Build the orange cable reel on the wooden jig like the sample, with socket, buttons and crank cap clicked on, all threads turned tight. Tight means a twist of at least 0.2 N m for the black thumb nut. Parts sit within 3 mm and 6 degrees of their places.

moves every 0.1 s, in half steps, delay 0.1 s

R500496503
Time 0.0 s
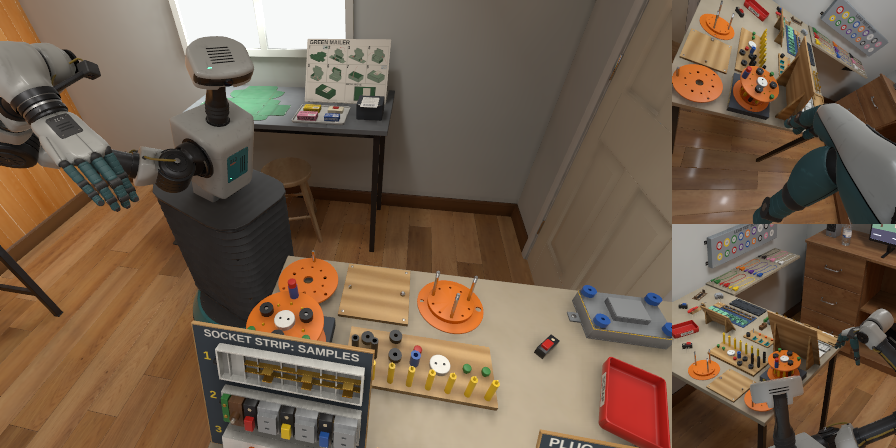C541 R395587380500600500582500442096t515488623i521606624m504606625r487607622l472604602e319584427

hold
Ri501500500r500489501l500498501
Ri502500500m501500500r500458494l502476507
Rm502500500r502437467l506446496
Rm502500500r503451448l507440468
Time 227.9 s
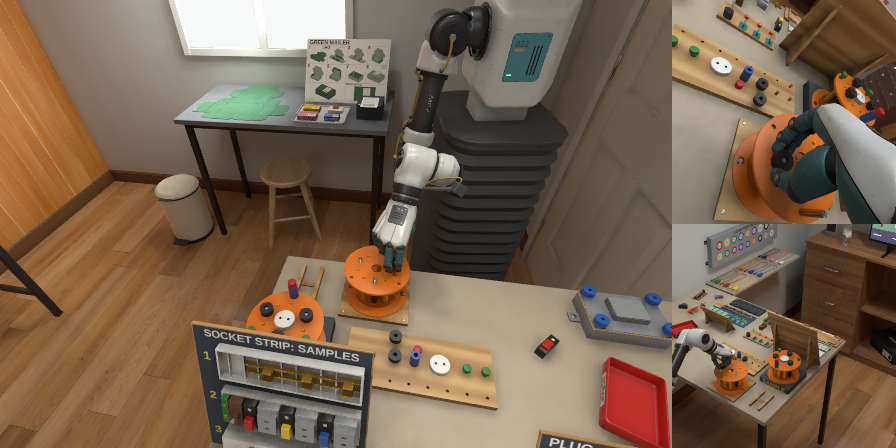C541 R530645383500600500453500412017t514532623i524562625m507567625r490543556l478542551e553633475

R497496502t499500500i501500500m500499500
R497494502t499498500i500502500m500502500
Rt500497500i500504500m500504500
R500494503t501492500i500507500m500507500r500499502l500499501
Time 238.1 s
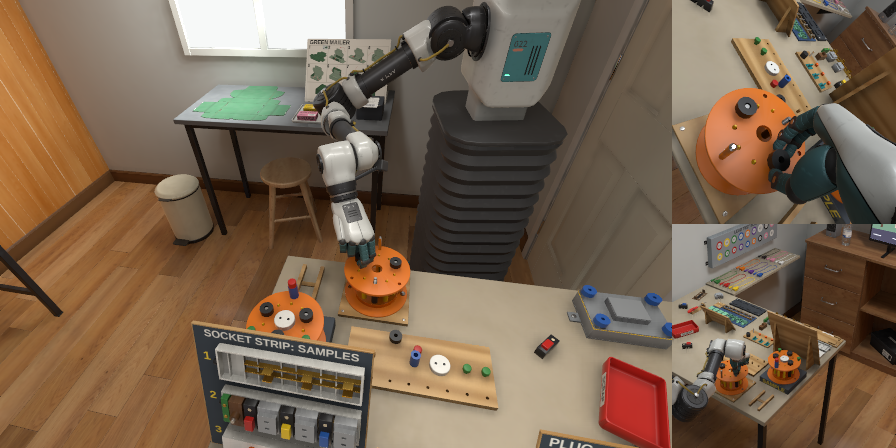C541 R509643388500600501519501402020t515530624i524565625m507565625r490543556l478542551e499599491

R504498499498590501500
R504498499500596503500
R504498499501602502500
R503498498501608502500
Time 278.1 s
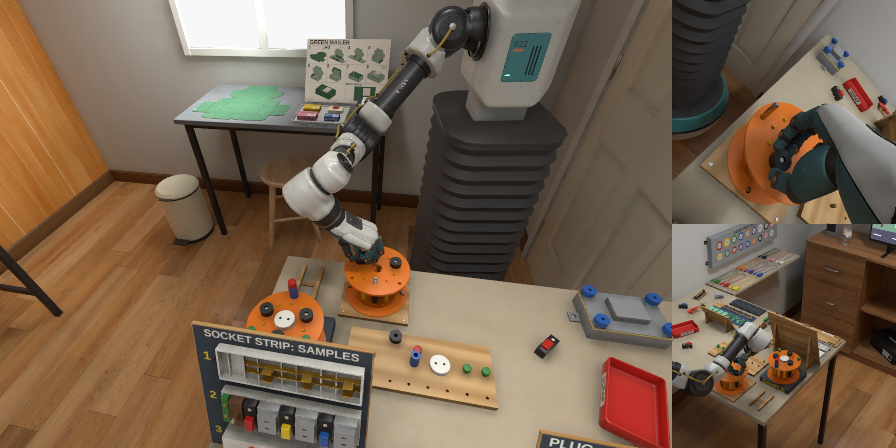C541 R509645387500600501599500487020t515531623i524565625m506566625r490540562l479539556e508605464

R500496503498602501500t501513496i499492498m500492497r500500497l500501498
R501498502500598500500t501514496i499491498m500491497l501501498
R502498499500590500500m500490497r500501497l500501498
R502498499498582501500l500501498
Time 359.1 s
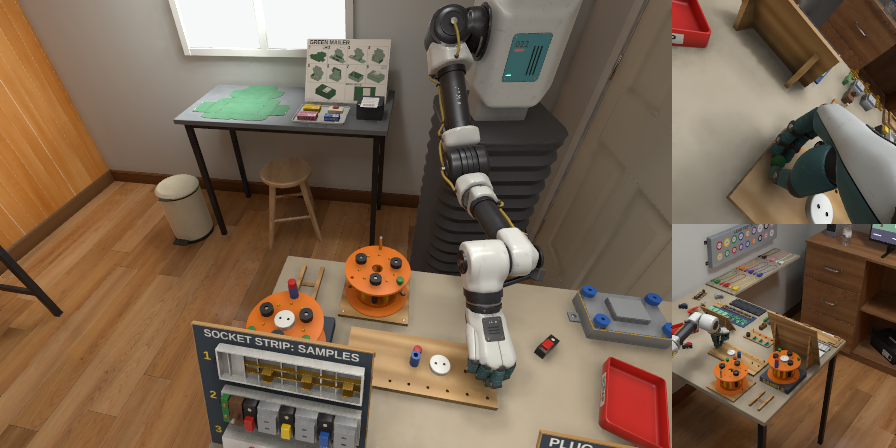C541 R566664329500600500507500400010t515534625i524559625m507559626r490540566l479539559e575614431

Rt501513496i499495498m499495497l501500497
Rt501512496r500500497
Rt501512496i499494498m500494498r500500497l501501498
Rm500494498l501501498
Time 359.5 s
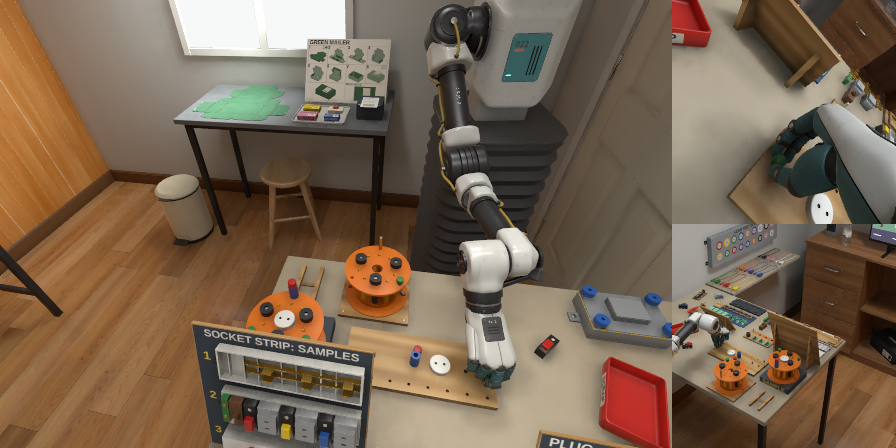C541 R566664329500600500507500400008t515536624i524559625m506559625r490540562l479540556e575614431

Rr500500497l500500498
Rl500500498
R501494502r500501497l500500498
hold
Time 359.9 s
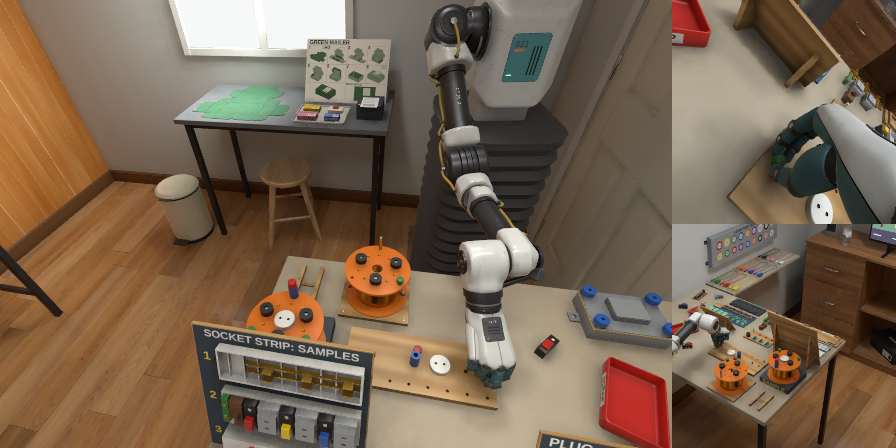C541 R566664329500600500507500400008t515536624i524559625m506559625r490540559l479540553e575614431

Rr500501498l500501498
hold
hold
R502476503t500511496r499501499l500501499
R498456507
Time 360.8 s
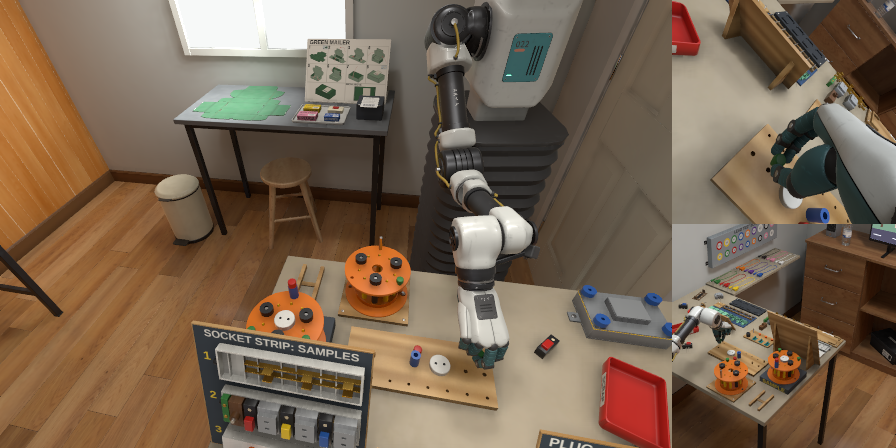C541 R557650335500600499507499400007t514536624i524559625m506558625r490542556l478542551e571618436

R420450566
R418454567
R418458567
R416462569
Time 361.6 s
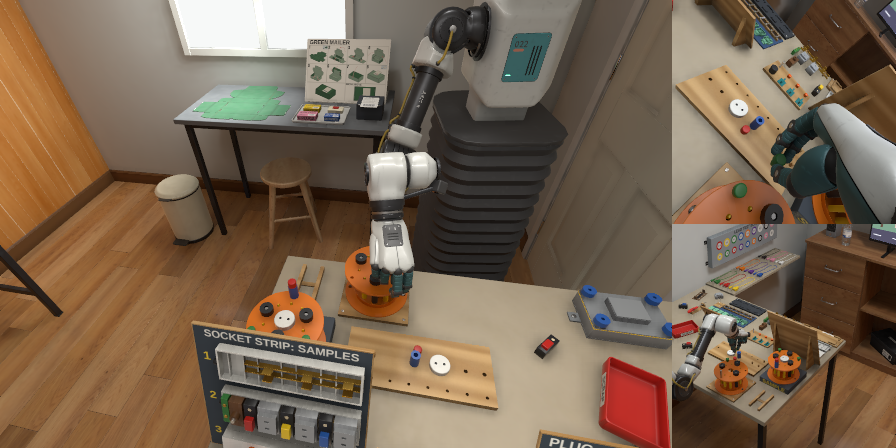C541 R520636364499600499507499400007t514536624i524559625m506558625r490543556l478542551e530621459

R416490569
R426500561
R450516543t502510497r500501500
R474526522
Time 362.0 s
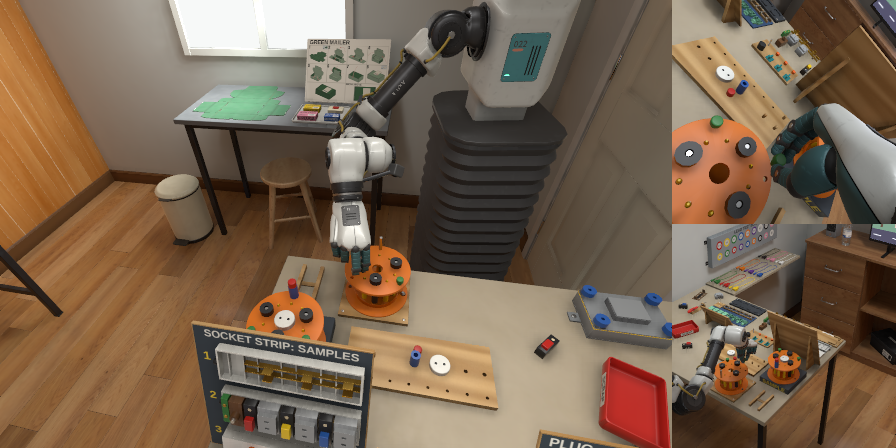C541 R505637376500600499507499400007t514536624i524559625m506558625r490543556l478542551e508609477

R492520509
Rt501508498m500495498
Rt500507498i499495498m500496498
R500498500
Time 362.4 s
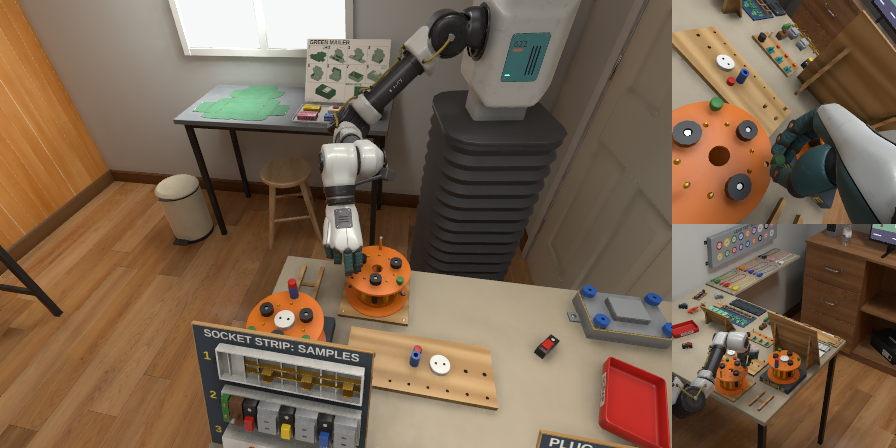C541 R504639377500600499507499400007t515536624i524559625m506556624r490543556l478542551e507608479

Ri499494498m500499499
R504504499
R506508498t502508498
R504512499i498494498
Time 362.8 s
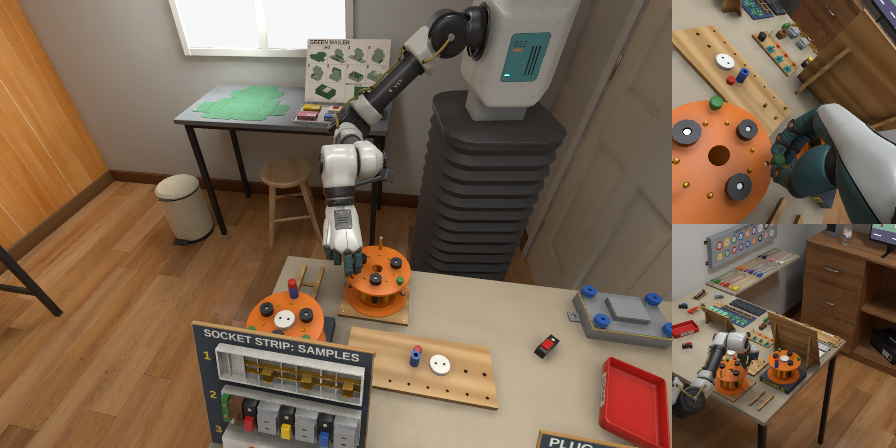C541 R504641377500600499507499400007t514536624i525559625m506557624r490543556l478542551e508609479

R503514500
R501514502i498493498
R501510502t501509497
hold
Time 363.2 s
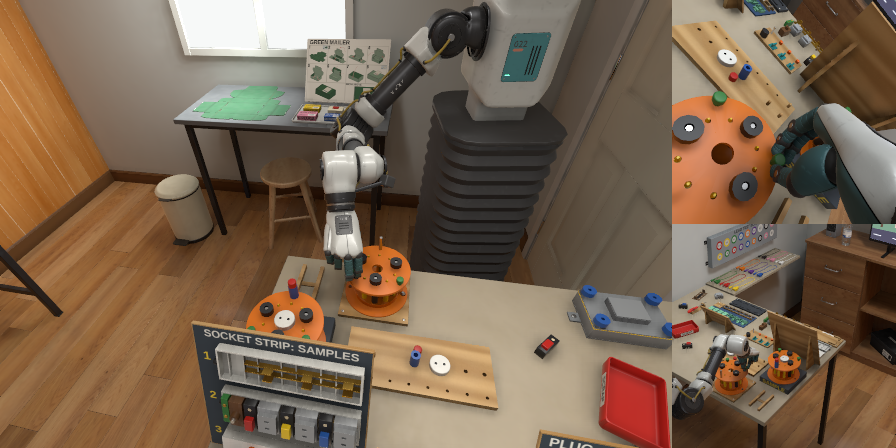C541 R504644377500600499507499400007t515536624i524559625m506557624r490543556l478542551e510611479

hold
Rm500497499
hold
Rt502507498i499494498m500498499
Rt501502500i500498500m500499500
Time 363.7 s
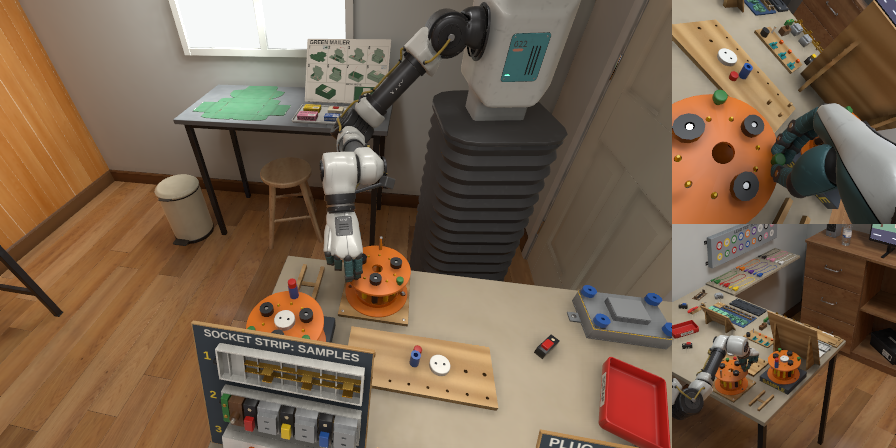C541 R504644377500600499507499400007t514536624i524559626m506557624r490543556l478542551e510611479

R503494500t500499500i500501500m500501500
R503488500t500497500i500503500m500504500
R503484500t500495500i499505500m500505500
R502482493t500493500i499507500m500509501r500498504l500498504
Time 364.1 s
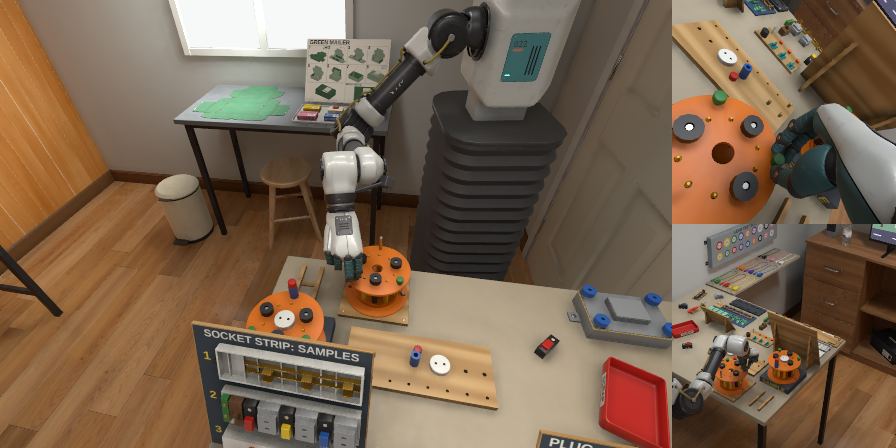C541 R504643377500600500507500400012t514534624i524562626m506559624r490543556l478542551e509610479

R502482483502500499500i500504500m500506501l500499503
R503488475r500498506l501498506
R503494470l501500503
R503502480r500500504l500500503
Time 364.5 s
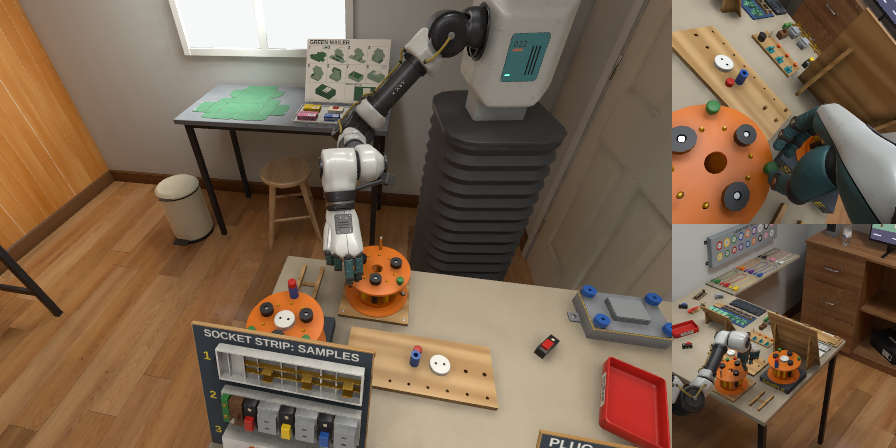C541 R504641373500600500507500400024t514528624i524567626m506566625r490541561l478540556e513612472

R502506493t501500500r500500502l500500502
R502512503r500500502
R501518504t501500500r500500502
R500524503l501500501
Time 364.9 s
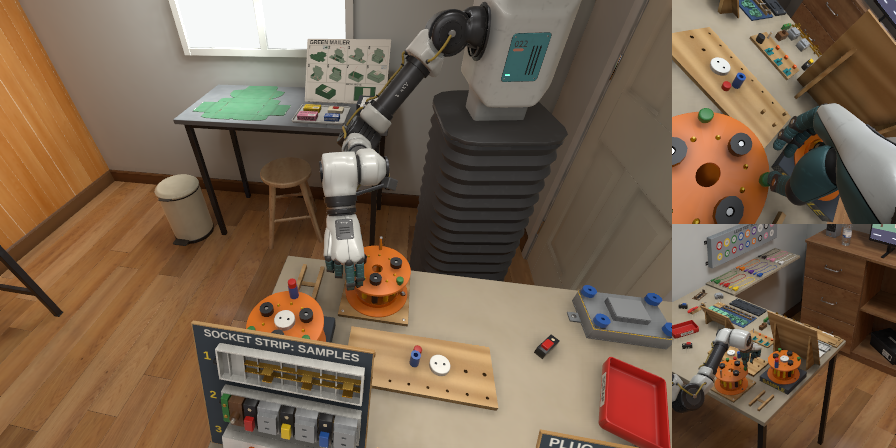C541 R504641371500600500507500400024t515528624i524567626m506566625r490541564l478540558e514613471

R501530502
R503536500
R501540502t501498502l500499501
R501542502
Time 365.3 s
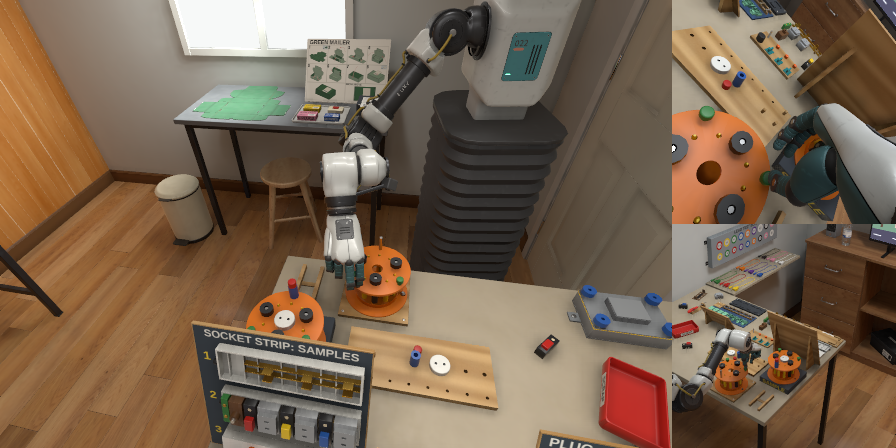C541 R504642371499600500507500400024t515528623i524567626m506566625r490541566l479540559e515613470

R501544502
hold
hold
R502530503
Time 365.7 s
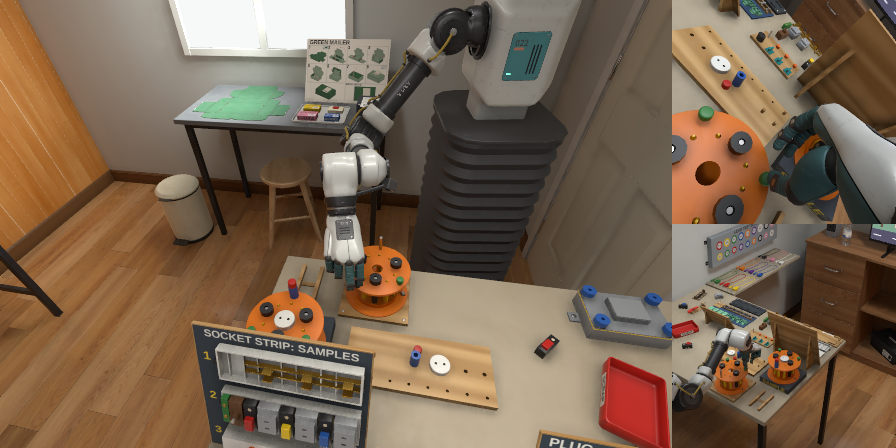C541 R504641371499600500507500400024t515528624i524567626m506566625r490541566l479539560e515614469

R502516503t500498502
R503504500
R504494505t500497501
R503494518
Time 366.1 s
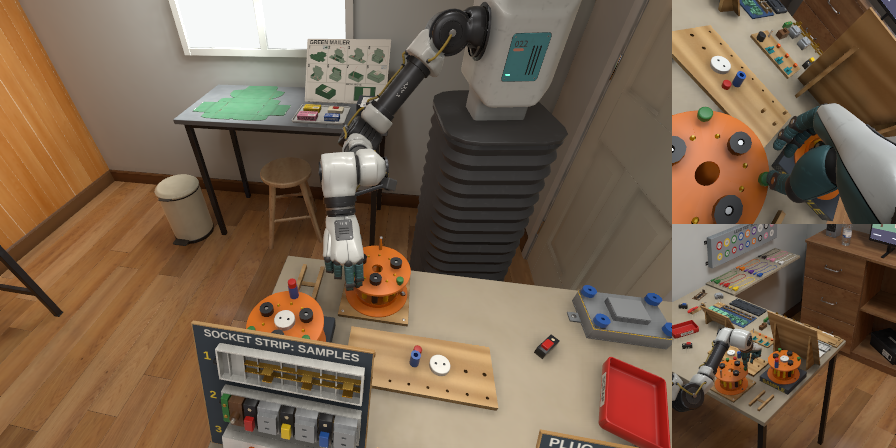C541 R504641371500600501507501400024t515528625i524567626m506566625r490541566l479539560e514613471

R502494529
R505496529t500500499
R503502520t500502499
R502510509
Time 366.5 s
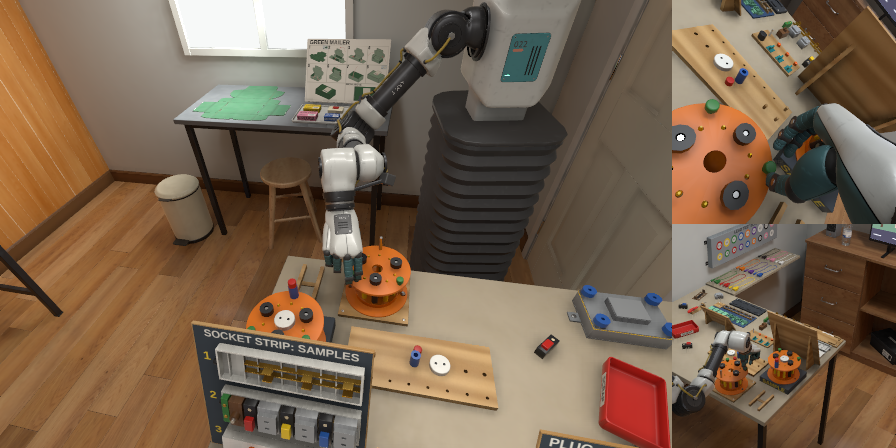C541 R504641376500600500507500400026t515526625i524567626m506566625r490541566l479539560e509610478

R501514502
R503514500
R503510500
hold
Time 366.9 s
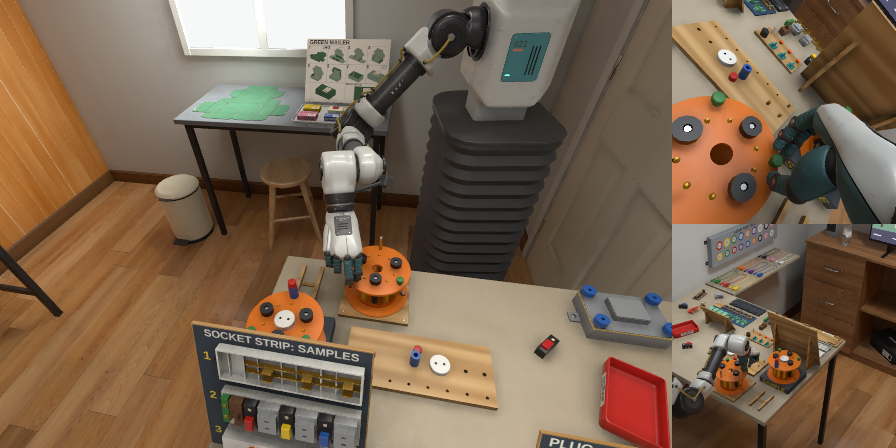C541 R504644376500600500507500400025t515527625i524567626m506566625r490541566l479539560e510611478

hold
hold
R501498502t500506500i500493500m500495500
R500500500
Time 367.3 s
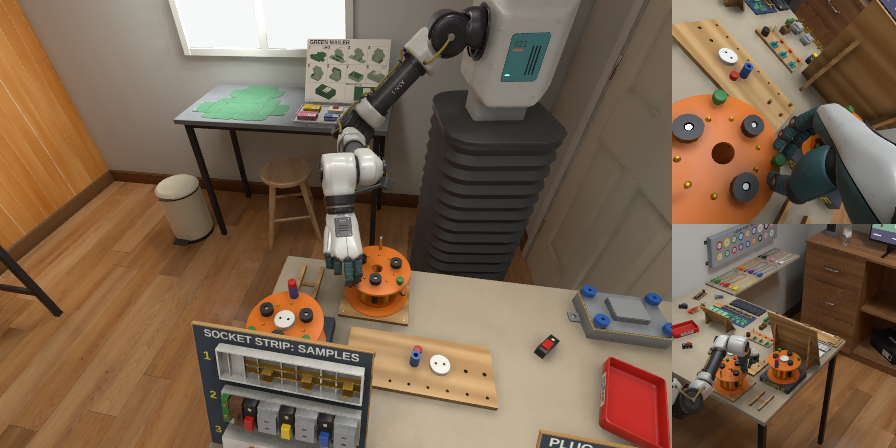C541 R503645376500600500507500400022t515529625i524565626m506565625r490541566l479539560e510611478

Rt500505500i500493500m500495500
R503498500t500505500i500493500m500495500
Rt500505500i499498499m500495500
Rt500501500m500495500
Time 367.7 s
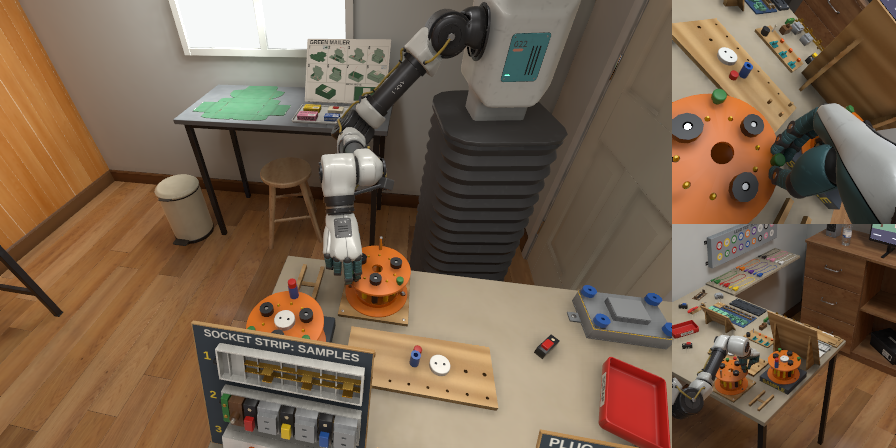C541 R503645376500600500507500400010t515534625i525559627m506558626r490541566l479539560e510611478

Rm500495500
Rt500505499i500495499m500499499
R503494500t501510497i499493499m500498498r500500499l500501498
R503492500t501511497m500497498r500500497l501500497
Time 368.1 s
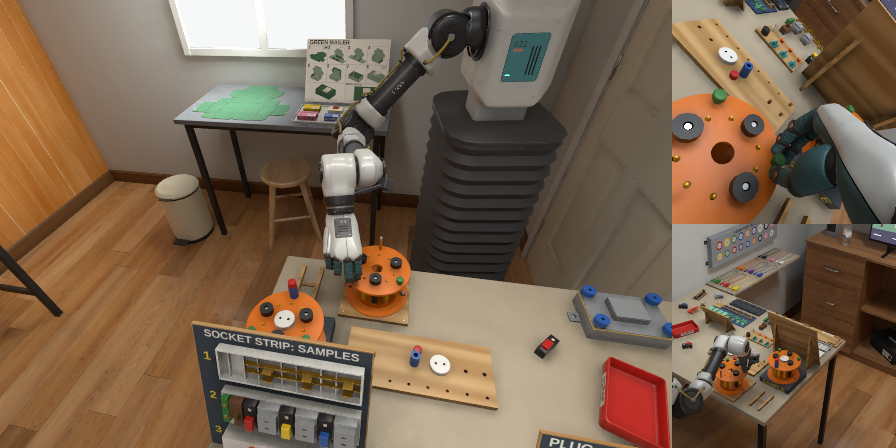C541 R503645376500600500507500400008t515535625i524559626m506557625r490541566l478539559e510611478

R503490500i499493498l501501497
R503488500t501510497m500496498r500500497l501501497
Rt501511496i498492497r500500497
Rt501513496m500496498l500500498
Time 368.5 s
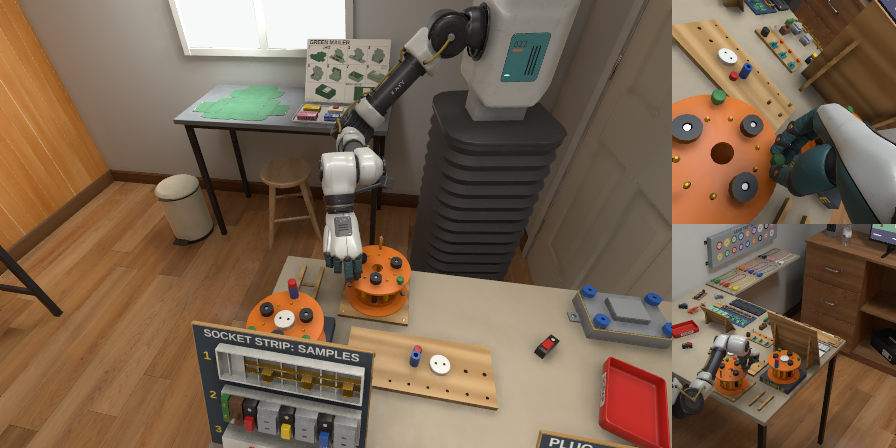C541 R504644376500600500507500400007t515535625i525559626m506556625r490541562l479540555e510611479

Ri498492497r500500497l500500498
Rl500500498
Rt501510497i499493498m500497499
R500496500t500503499i499498499m500499499r500500501l500500501
R500498500t500499500i500501500m500501500
R503498500t500497500i499503500m500503500
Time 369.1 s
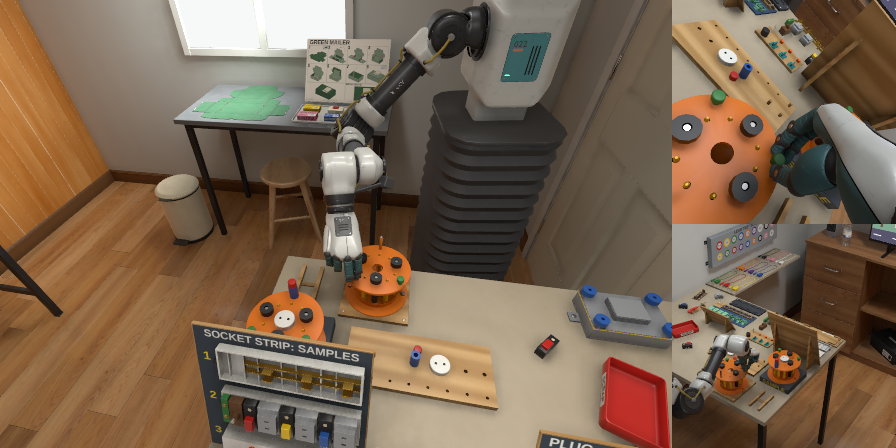C541 R503644376500600500507500400008t515535625i524560626m506557625r490541560l479540554e510611478

Rt500495500i499505500m500505500
Rt500492499i499507499m500510499r500500502l500500502
Rt500494500i500505499m500509500r500499503l501499503
Rt500497500i500502500m500504501r500499503
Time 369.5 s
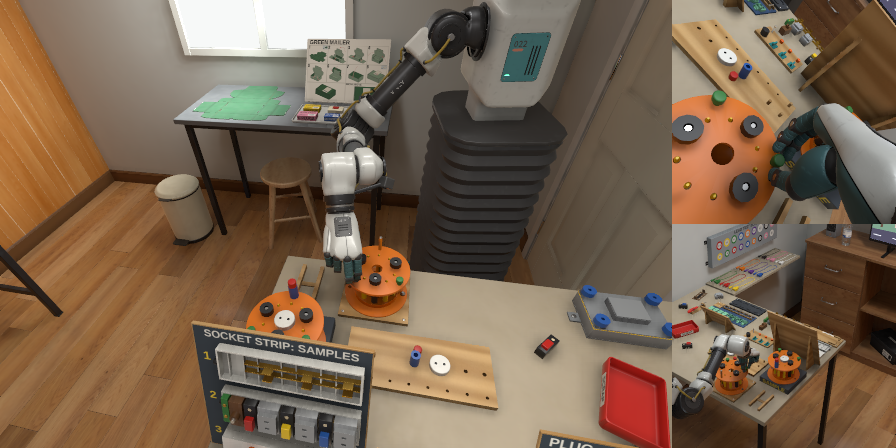C541 R503644376500600500507500400022t515528624i523566626m506565625r490540561l478540556e510611478

Rm500500501r500500502l501499502
Ri500499500m500499500r500500502l500500502
R503500500
Rr500500502
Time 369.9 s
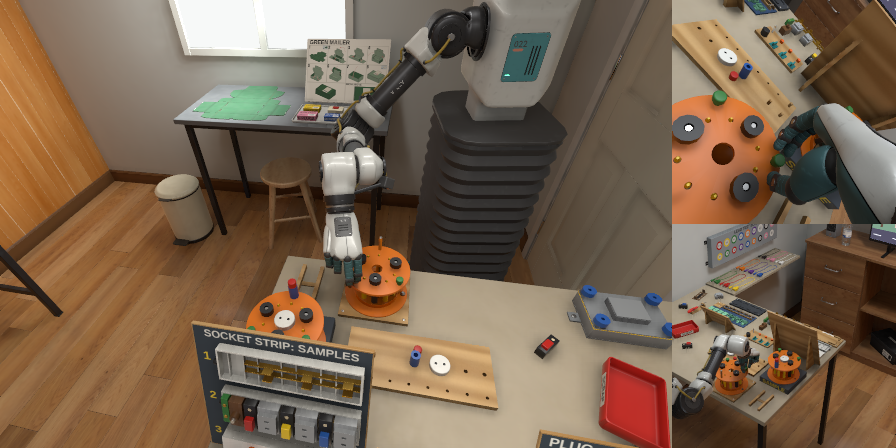C541 R503644376500600500507500400025t515527625i524566626m506566625r490540565l479539559e510611478

Rl500500501
hold
hold
R505480496t500497500i500503500m500503500
R510464487500498500500
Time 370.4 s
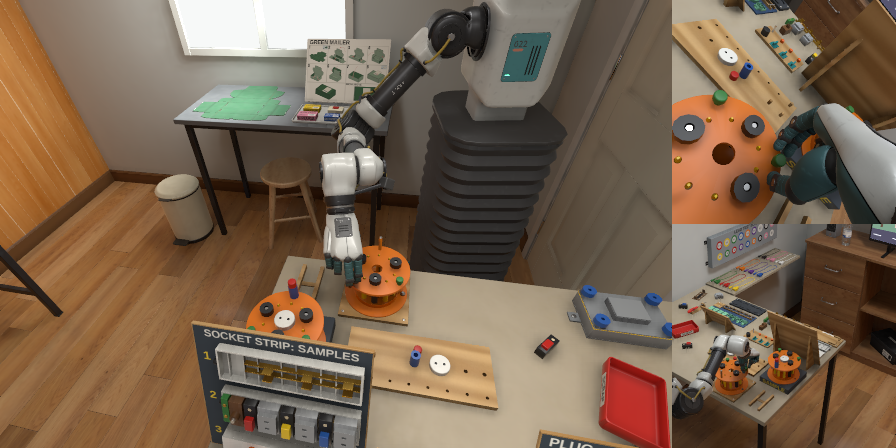C541 R504644376500600500507500400025t515527625i524566625m506567625r490540566l479539560e510611478

R527466462500492500500i500503500m500503500
R544484439500484500500
R558500424500480500500
R560510420501480502500
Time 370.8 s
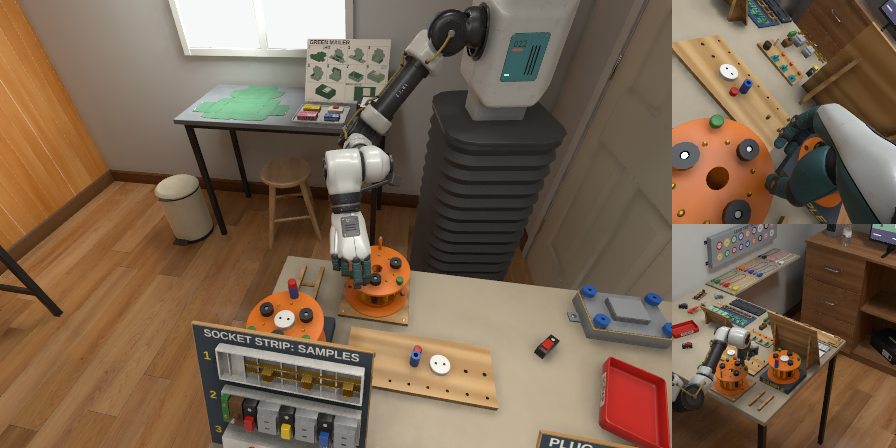C541 R510640367500600500515500401031t515524625i524570625m506570625r490540566l479539560e521616462

R558520418501482502500
R558530421498482501500
R556538428498480501500
R554542432498480501500
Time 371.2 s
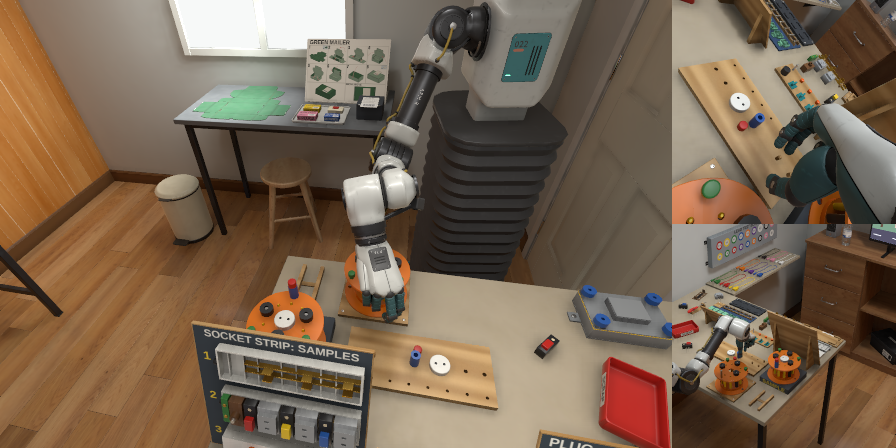C541 R522646350500600501528501404031t515524625i524570625m506570625r490540566l479539560e539617443

R545540441498482501500
R537534452498484501500
R525528466
R519522478
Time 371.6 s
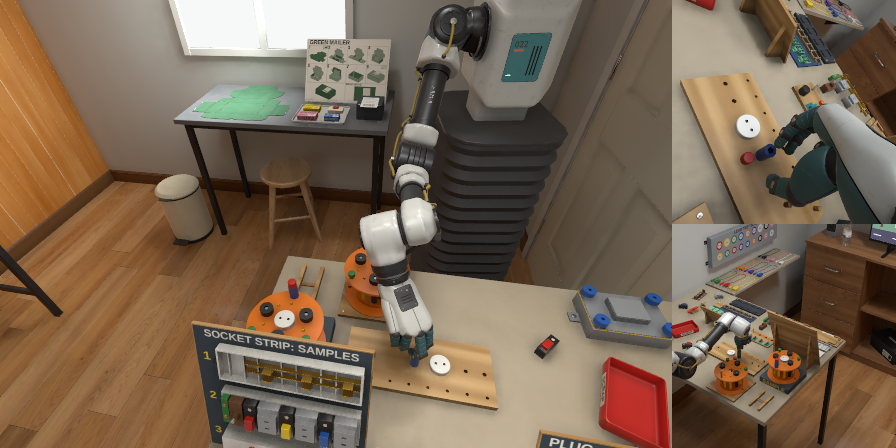C541 R531654337500600501541501409031t515524625i524570625m506570625r490540566l479539560e547611432

R510510493500500500500
R504500499
hold
hold
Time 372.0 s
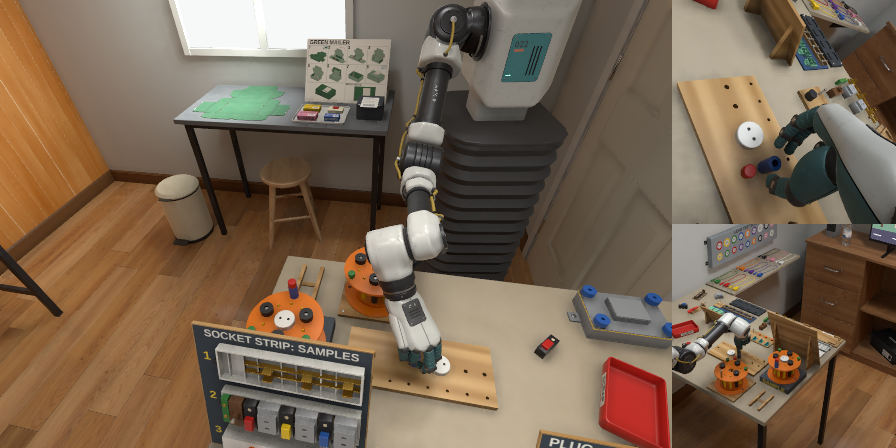C541 R533657335500600501541501409031t515524625i524570625m506570625r490540566l479539560e548610431

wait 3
R500494503
hold
hold
R504496502
R504498502t500506500i500495500m500495500
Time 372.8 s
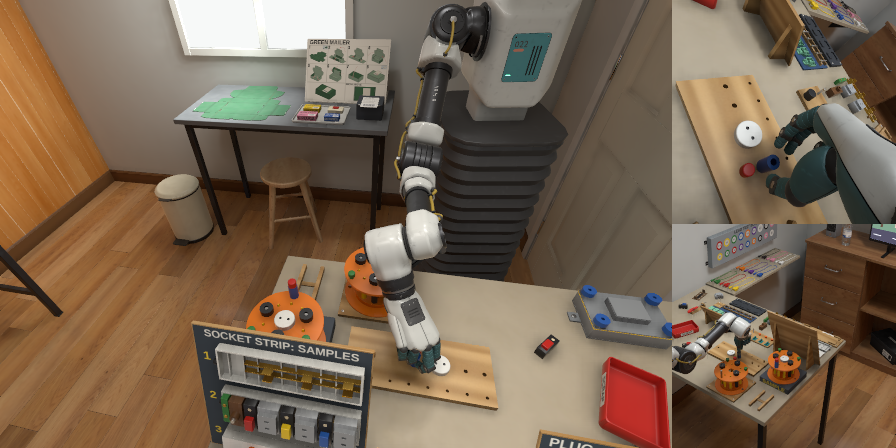C541 R532657336500600501541501409031t515524625i524570625m506570625r490540566l479539560e548610431

R505506504
R505514504497500500500t500506500i500495500m500495500
R505516504t500505500i500494500m500495500
R502512503t500504500i500495500m500495500
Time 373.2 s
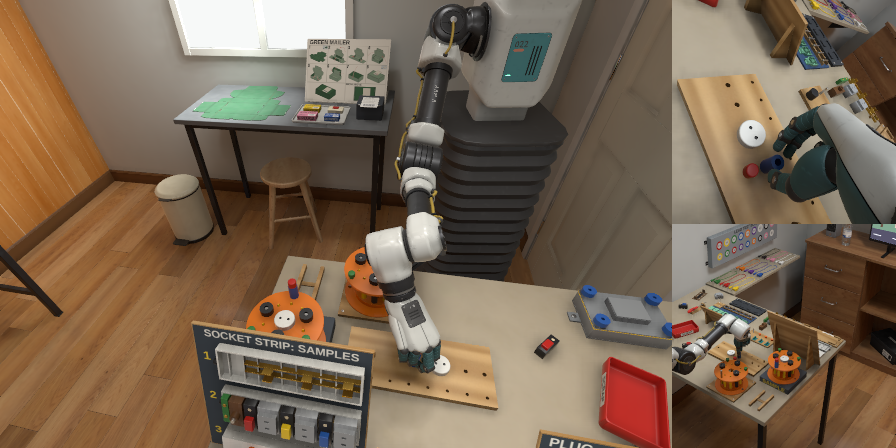C541 R533660336500600500541500409018t515531625i524563626m506564625r490540566l479539560e548611432

R502506503t500505500i500494500m500495500
Rt500501500i500494500m500499500
Rt500502500i500498500m500499500
Rt501507498i499498499m500497499r500500499l500500499
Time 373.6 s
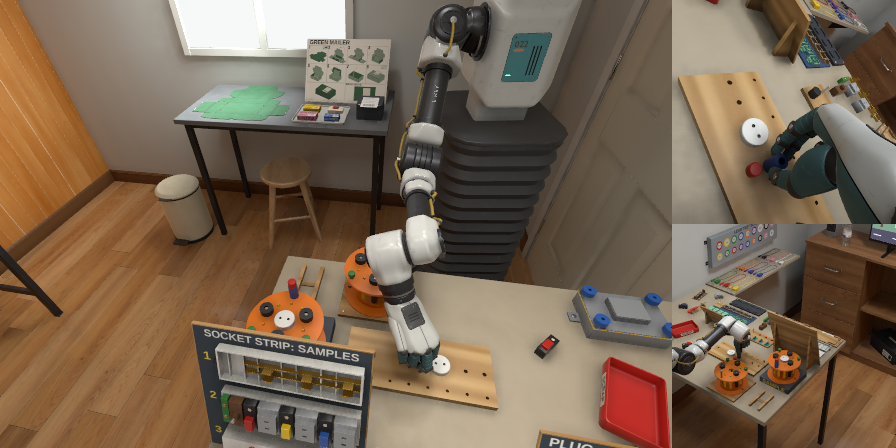C541 R533661336500600500541500409013t515532625i524558626m506561626r490540566l479539560e548611432

Rt501511497i499497498m500495498r500500497l500500497
Rt501509497m500496498l501500497
Rt501509497r500500497
Rr500500497l501501498
R501494502l500500498
